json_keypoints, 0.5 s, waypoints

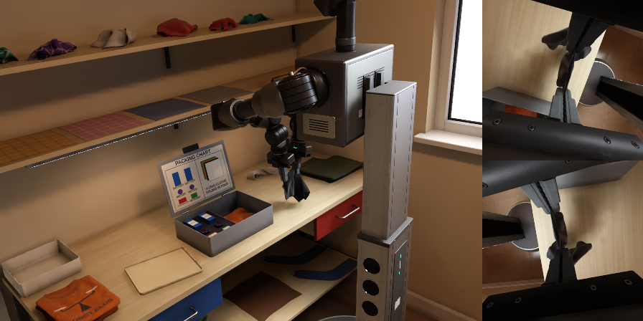R 364 -157 954, 0 22 -98, 100 -2 0, 2. L 366 -71 954, -1 -19 -98, -100 2 0, 2. Base. Camera -683 1385 1746, 62 -70 -36, -77 -64 -7
{"right": {"points": [363.8, -183.2, 1071.4, 352.8, -156.4, 954.5, 375.0, -156.8, 954.4]}, "left": {"points": [366.8, -48.2, 1071.4, 355.0, -70.6, 953.6, 377.2, -71.0, 953.6]}, "base": [0.0, 0.0, 0.000]}

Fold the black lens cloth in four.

{"right": {"points": [357.3, -230.0, 1116.9, 326.5, -191.0, 1003.0, 391.2, -193.5, 1003.0]}, "left": {"points": [367.7, -45.7, 1124.3, 357.0, -68.1, 1006.5, 377.0, -68.5, 1006.5]}}
